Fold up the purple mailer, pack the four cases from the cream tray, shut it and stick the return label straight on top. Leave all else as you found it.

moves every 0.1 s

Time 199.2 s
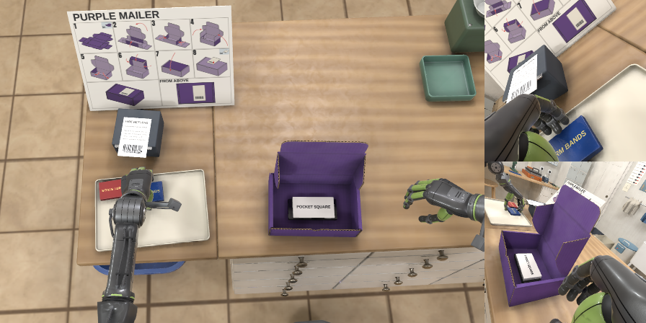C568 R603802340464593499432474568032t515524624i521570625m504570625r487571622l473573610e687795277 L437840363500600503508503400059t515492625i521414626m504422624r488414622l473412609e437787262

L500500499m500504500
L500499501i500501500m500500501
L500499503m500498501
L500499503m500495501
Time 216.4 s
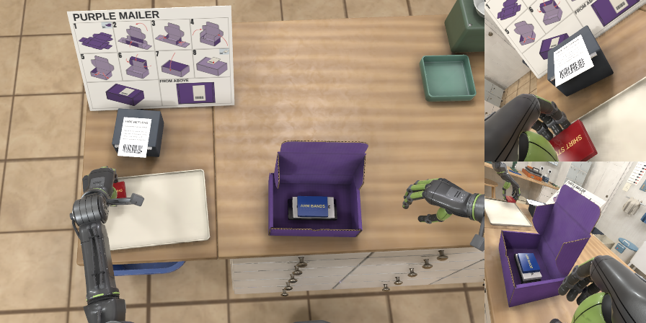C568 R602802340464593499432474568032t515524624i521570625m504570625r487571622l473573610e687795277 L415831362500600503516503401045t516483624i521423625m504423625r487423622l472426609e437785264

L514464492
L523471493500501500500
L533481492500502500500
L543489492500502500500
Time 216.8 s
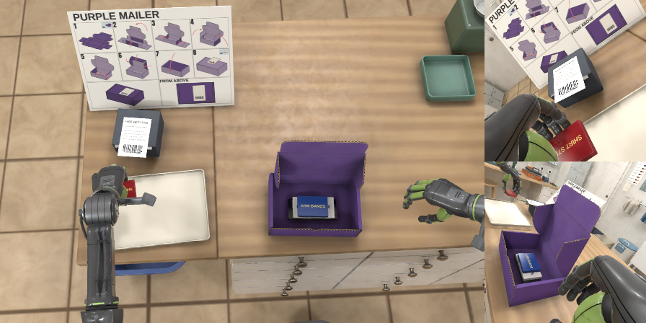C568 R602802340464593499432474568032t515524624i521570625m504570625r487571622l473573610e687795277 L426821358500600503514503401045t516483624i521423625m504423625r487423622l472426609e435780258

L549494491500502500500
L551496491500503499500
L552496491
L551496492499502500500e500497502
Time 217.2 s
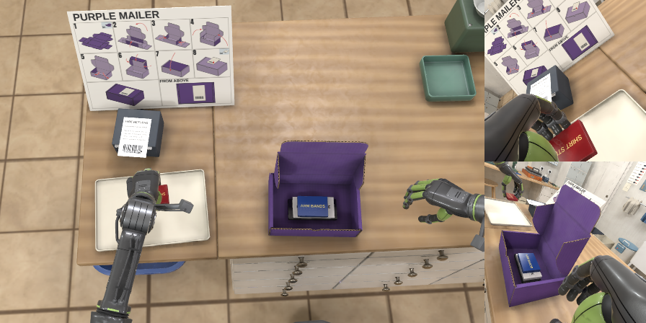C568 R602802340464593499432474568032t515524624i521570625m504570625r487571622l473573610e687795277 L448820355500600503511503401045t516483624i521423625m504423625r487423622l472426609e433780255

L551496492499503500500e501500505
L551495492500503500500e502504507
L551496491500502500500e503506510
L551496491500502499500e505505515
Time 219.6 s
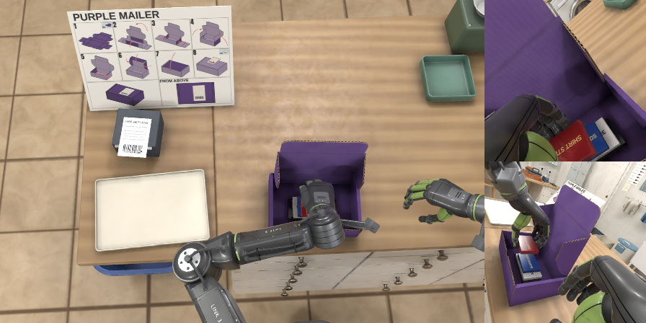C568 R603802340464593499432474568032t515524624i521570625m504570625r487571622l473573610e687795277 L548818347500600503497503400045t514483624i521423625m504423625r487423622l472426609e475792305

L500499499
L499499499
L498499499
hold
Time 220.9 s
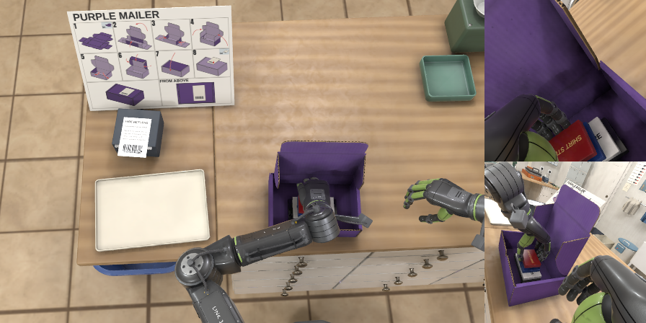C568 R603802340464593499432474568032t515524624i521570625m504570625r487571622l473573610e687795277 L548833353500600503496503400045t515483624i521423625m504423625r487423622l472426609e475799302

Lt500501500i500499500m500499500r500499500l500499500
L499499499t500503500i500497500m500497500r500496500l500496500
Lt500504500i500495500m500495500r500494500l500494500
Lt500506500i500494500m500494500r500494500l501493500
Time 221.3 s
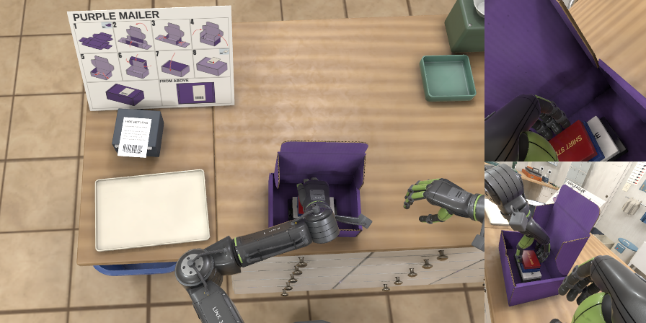C568 R603802340464593499432474568032t515524624i521570625m504570625r487571622l473573610e687795277 L548833353500600503496503400051t515486625i521420625m504420625r487419622l473422609e475799302

Li500496500m500497500l500494500
Lt500502500i500499500l500495500
Ll499496500
hold
Ll500499500
hold
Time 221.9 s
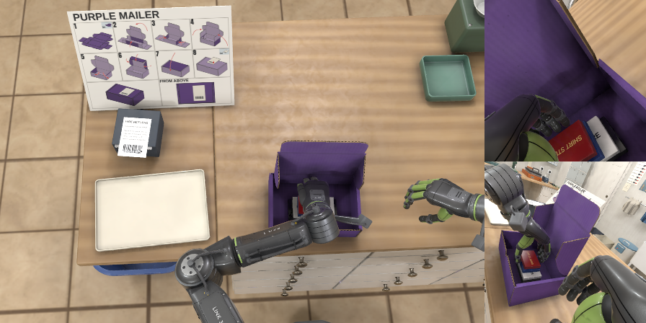C568 R603802340464593499432474568032t515524624i521570625m504570625r487571622l473573610e687795277 L548833353500600503496503400058t515490625i521417626m504417625r487416622l472414609e475799302

L499496498t500494500i500506500m500506500r500506500l500505500
L497480496t500488500i500512500m500512500r500512500l500511500
L494464491i500512500m500512500r500512500l500511500e495482505
L487464481499500499500t500498500i500501500m500501500r500506499e487481500
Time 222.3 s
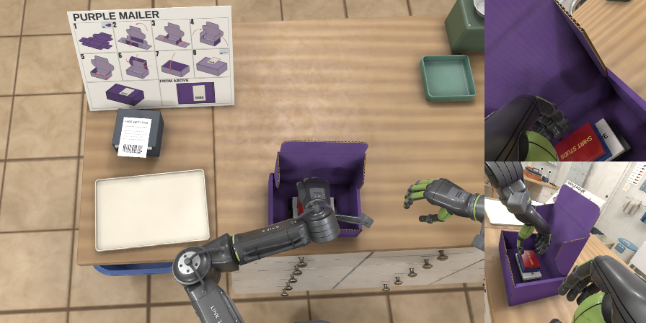C568 R603802340463593499432474568032t515524624i521570625m504570625r487571622l473573610e687795277 L546824350500600503496503400037t515480625i521428626m504428625r487427622l473425610e474796303

L478472471t501493498i500504499m500502499r500506499l500507500
L470479469498501500500t500492500i500511500m500510500r500511500l500508500
L465484471499503500500t500489500r500512500l500511500
L459488479501507498500t500491500i500510500m500511500r500505500l500505500
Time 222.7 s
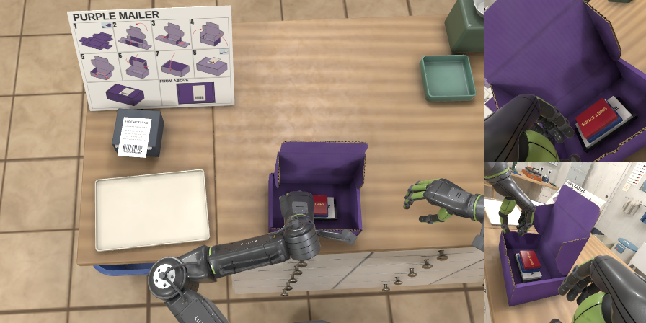C568 R603802340463593499432474568032t515524624i521570625m504570625r487571622l473573610e687795277 L533815338501600502493502400020t515471624i521437626m504436625r487438622l472435610e462791297

L454491487503512496500t500496500r501504500l500505500
L450493492504514494500t500497500m500503500
L449494493505514494500t500497500r500502500
L450492492506515494500t500495498i499504499m500502499
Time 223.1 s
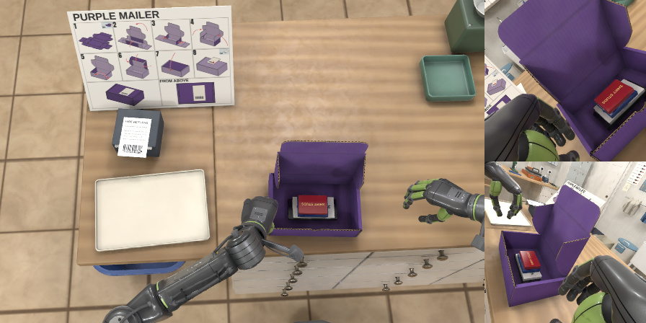C568 R602802340464593499432474568032t515524624i521570625m504570625r487571622l473573610e687795277 L512813336510599507473509404012t515467624i521440625m504440625r488440622l472438610e441787271

L451491490506516494500t500499500i499500500m500501500
L452490488506517494500t500494498i500503499m500502499
L453489488506517494500t501490497i500505498m500503499
L455488488506516494500t500501501i500499501m500499501
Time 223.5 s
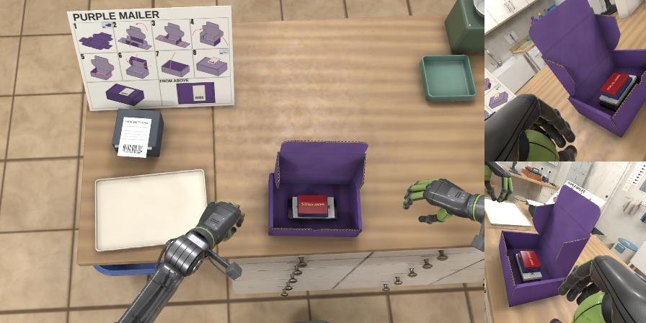C568 R602802340464593499432474568032t515524624i521570625m504570625r487571622l473573610e687795277 L492809331521597511452520415000t516459622i521445624m504443624r487440622l472438610e431773244

L457489488506515494500i500497501m500498501
L469492491505511495500
L487495495
L499498498501502499500
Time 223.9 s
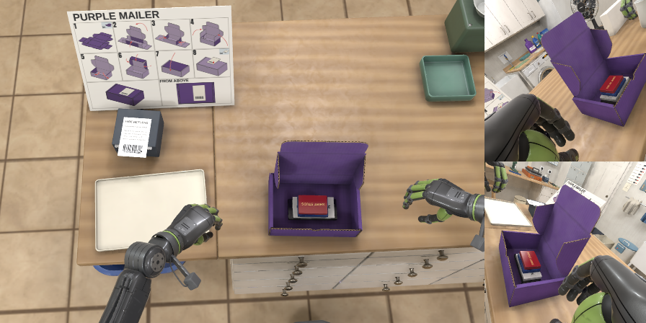C568 R602802340464593499432474568032t515524624i521570625m504570625r487571622l473573610e687795277 L482806328528595513443528423010t515466624i521441625m504440625r487440622l472438610e431766233

hold
hold
hold
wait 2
L502499498
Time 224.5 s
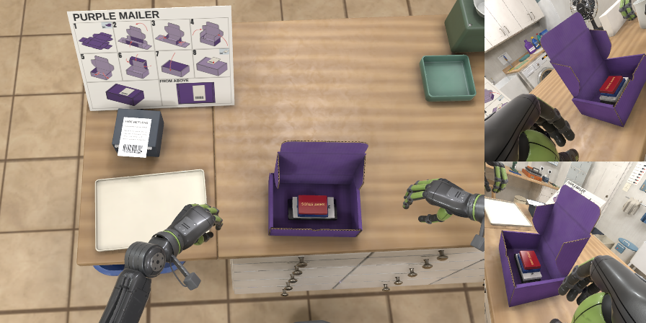C568 R602802340464593499432474568032t515524624i521570625m504570625r487571622l473573610e687795277 L482806328528595514443528423010t515466624i521441625m504440625r487440622l472438610e431766233

hold
hold
hold
B501503494
B502510480
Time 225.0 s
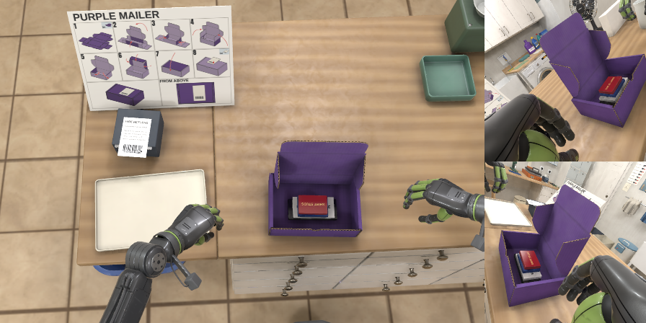C568 R603802340464593499432474569032t515524624i521570625m504570625r487571622l473573610e687795277 L483806329528595513442528423010t515466625i521441625m504440625r487440622l472438610e431766234

L500499499 B503520462
L498500499500500500500 B505528448
L495500499 B506531440
B506531440
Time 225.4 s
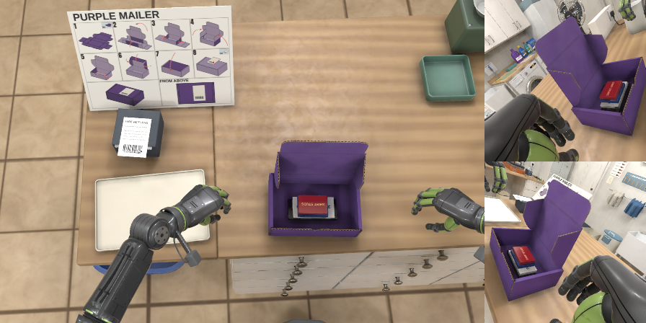C568 R607802335464593505442474578032t515524624i521570625m504570625r487571622l473573610e682795261 L486806341530595509432528432010t515466625i521441625m504440625r487440622l472438610e422765254

B506528446
B504522458
B502512476
hold
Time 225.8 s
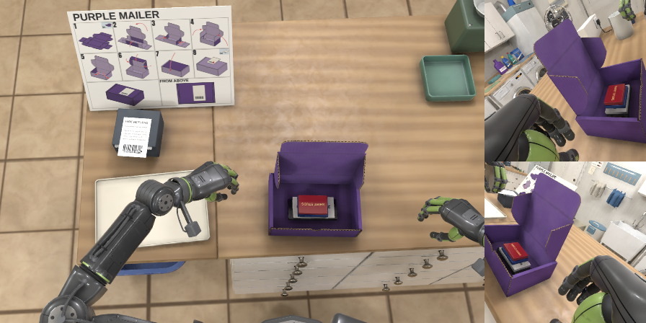C568 R610802331465593509453474584032t515524624i521570625m504570625r487571622l473573610e675795246 L491806352531595505424528441010t515466625i521441625m504440625r487440622l472438610e417766274

hold
hold
hold
hold
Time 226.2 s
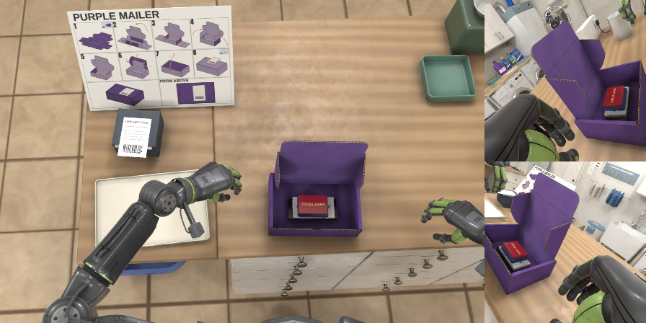C568 R611802330465593509453474584032t515524624i521570625m504570625r487571622l473573610e675795247 L492806351530595506424528441010t515466625i521441625m504440625r487440622l472438610e417765274

hold
hold
hold
R501499498
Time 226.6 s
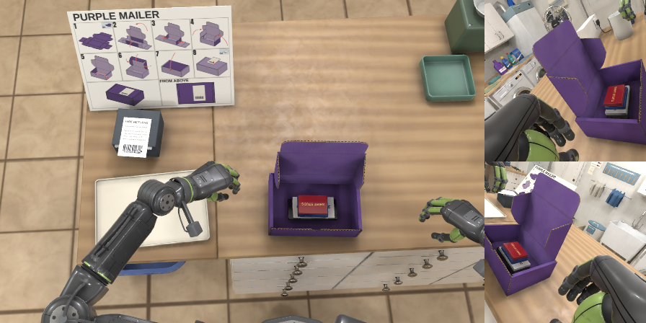C568 R610802330465593509453474584032t515524624i521570625m504570625r487571622l473573610e675795247 L491806352531595505424528441010t515466625i521441625m504440625r487440622l472438610e417765274

hold
R496496507498503501500 L502497510499504499500
R490490521494509504500 L506495531498511497500
R485487532491512506500 L510493546497516495500
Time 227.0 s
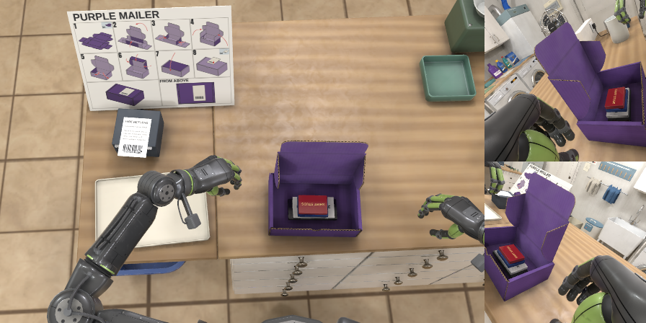C568 R608800334462592508459476588032t515524624i521570625m504570625r487571622l473573610e673796253 L493805357533594502420529447010t515466625i521441625m504440625r487440622l472438610e419772282

R483486537491514507500 L512494551496518495500
R484485536491514507500 L513493548497518495500
R485485532492514506500 L515493542497518495500
R485484529492514506500 L522494532498516496500
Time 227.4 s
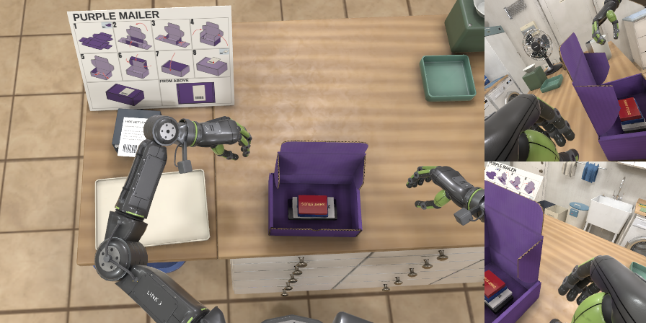C568 R601794350453588503479486597032t515524624i521570625m504570625r487571622l473573610e666796271 L498802378539591487411533468010t515466625i521441625m504440625r487440622l472438610e438786310

R485483529492514507500 L533497520499512499500e543497540
R484482529492513506500 L542500511500509500500e536496529
R483480526493512504500 L547501504500508501500e533498523
R482477522495509499500 L549503501500508501500e533499520
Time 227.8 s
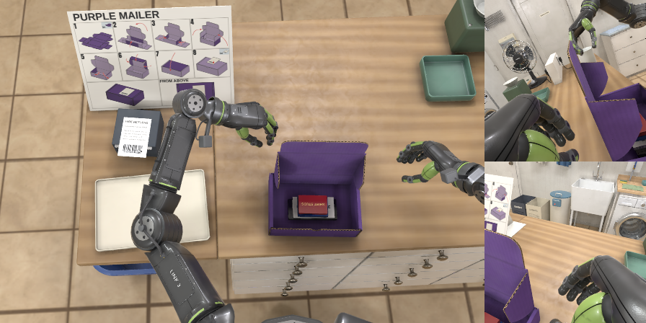C568 R594786363445584502499497600032t515524624i521570625m504570625r487571622l473573610e657791285 L515802384537590479408534482010t515466625i521441625m504440625r487440622l472438610e454785324

R482474517497504490500 L549503500501508500500
R482471512499499484500 L546508498501506500500
R481468509501497482500 L539519493500504500500
R480467507501497482500 L531528489
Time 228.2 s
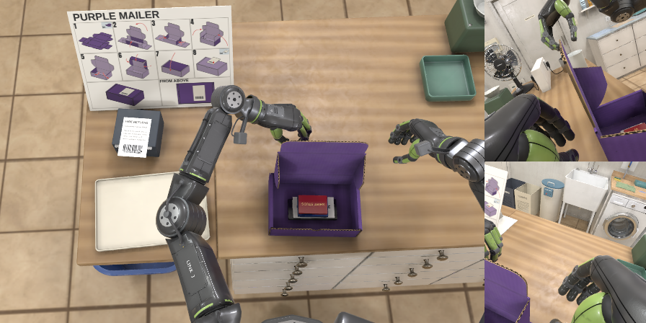C568 R586775369462592499500501600032t515524624i521570625m504570625r487571622l473573610e646776298 L535807383535590475406534491010t515466625i521441625m504440625r487440622l472438610e466787329

R479468506500497482500 L524531486
R475472506500496483500 L519527485
R467478505501493485500 L514519485
R459486505502491487500 L509510487
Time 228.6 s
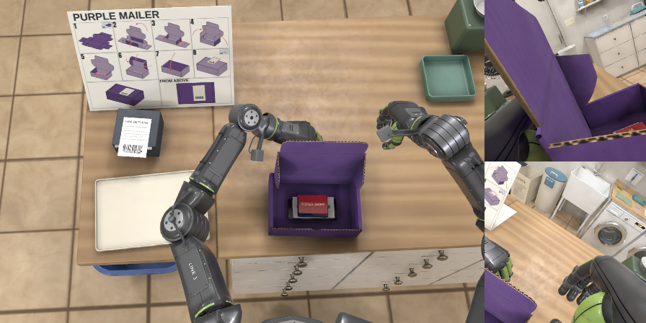C568 R575764373486599497493502600032t515524624i521570625m504570625r487571622l473573610e631759306 L543819377535590475406534492010t515466625i521441625m504440625r487440622l472438610e467795327

R453494505502488488500 L504504493
R450502503502489491500e459486507
R451509501502494496500e465490505
R459515500501498499500t500502500i500499500m500499500r500495500l500496500e474493502 L501498498
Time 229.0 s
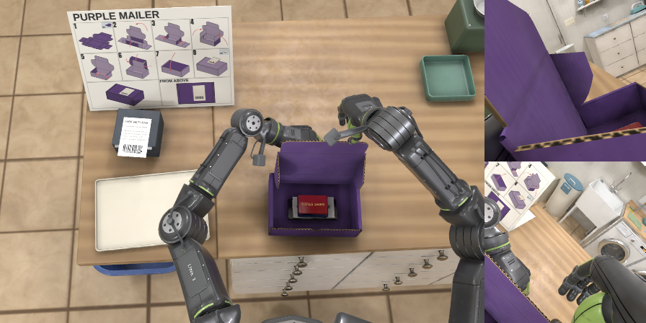C568 R554765375500600498480502598032t515524624i521570625m504570625r487571622l473573610e613752310 L544820376535590475406534492010t515466625i521441625m504440625r487440622l472438610e466796326

R474520499t501513498i500493499m500496499e487497501
R488524499t500502500i500499500m500499500r500496500e498504501
R497526498t501514496i500492498m500495498
R500522498t502520493i500488497m500493498
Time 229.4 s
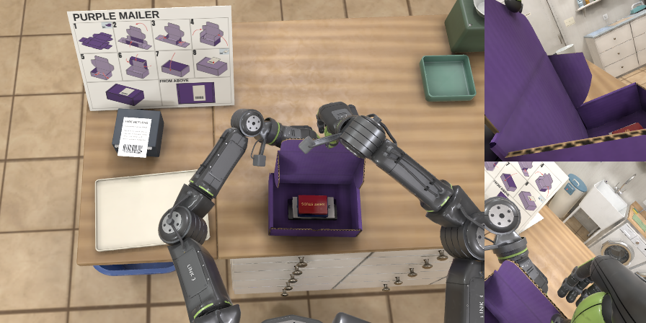C568 R546775375500600498479502598022t515531623i521566625m504567625r487566622l473569610e611753310 L544820376535590475406534492010t515466625i521441625m504440625r487440622l472438610e466796326

R501510498t502522493m500492498
Ri500491498r500495500l499494499
R500499498t498482505i500508502m500504502r500501500l499499499
Rt498484505i500506502m500499502r500495500l500495500
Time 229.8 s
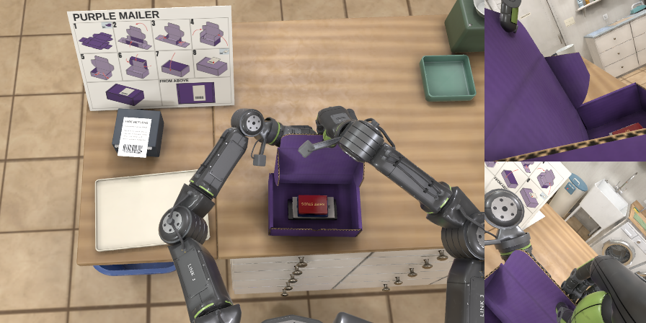C568 R546778375500600498479502598002t516543620i521560624m504561623r487564622l472565609e612755311 L544820376535590475406534492010t515466625i521441625m504440625r487440622l472438610e466796326

Rr500495500l500495500
Rt500496501l500495500
Rm500496500r500494500l500495500
Rm500496500r500494500l500495500
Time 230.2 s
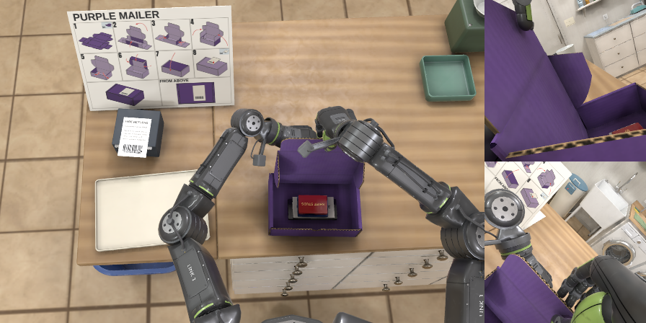C568 R546778375500600498479502598018t515530624i521565626m504559625r487558622l472561609e612755311 L544820376535590475406534492010t515466625i521441625m504440625r487440622l472438610e466796326

Rm500496500r500494500l500495500
Rm500495500r500494500l500495500
Rm500495500l500496500
Rm500495500
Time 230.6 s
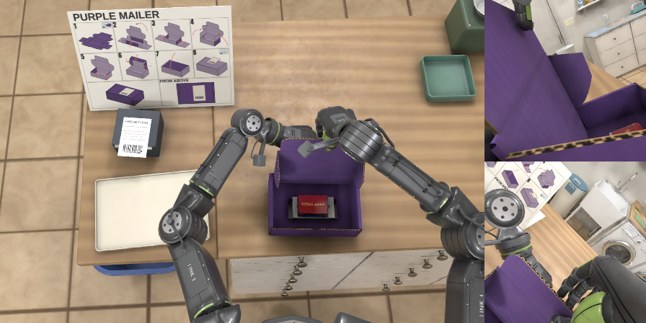C568 R546778375500600498479502598015t515530624i521565626m504553625r487551622l472555609e612755311 L544820376535590475406534492010t515466625i521441625m504440625r487440622l472438610e466796326

Rt501513497i500492498m500498499r500503500l500501500
Rt500504500i500496500m500499500r500500499l500499500
Rt500504500i500495500
Rt499496502i500498501
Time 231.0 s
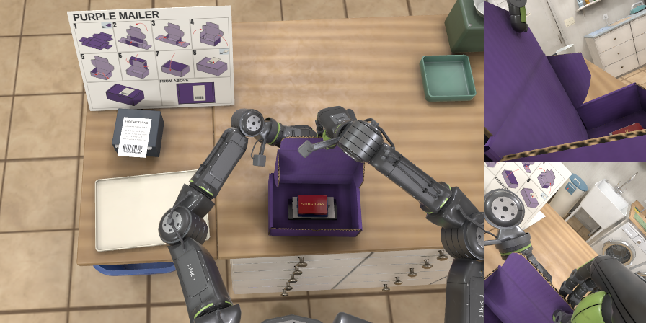C568 R546778375500600498479502598006t515535624i521561625m504551625r487552621l472554609e612755311 L544820376535590475406534492010t515466625i521441625m504440625r487440622l472438610e466796326

Rt500497501i500495500r500499500
Ri500495500
Ri500494500
Ri500495500
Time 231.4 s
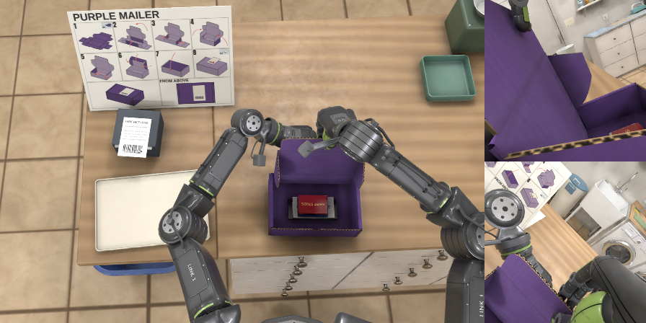C568 R546778375500600498479502598006t515532625i521555626m504551625r487551621l472553609e612755311 L544820376535590475406534492010t515466625i521441625m504440625r487440622l472438610e466796326

Rt500508498i500497499m500499499
Rt502522493i499491496m500495498
Rt504534485i499486492m501491495r500498500l500499500
Rt504534483i498482490m501491495r500496500l500496500
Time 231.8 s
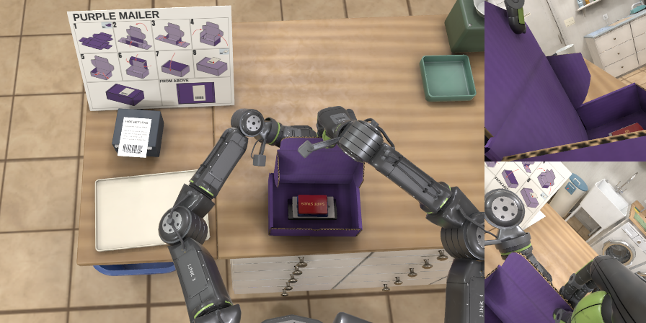C568 R546778375500600498479502598000t516539623i521553625m504550625r487550621l472553609e612755311 L544820376535590475406534492010t515466625i521441625m504440625r487440622l472438610e466796326

Rt504531484i498481490m501490495
hold
Rt502530485
Rm498488494
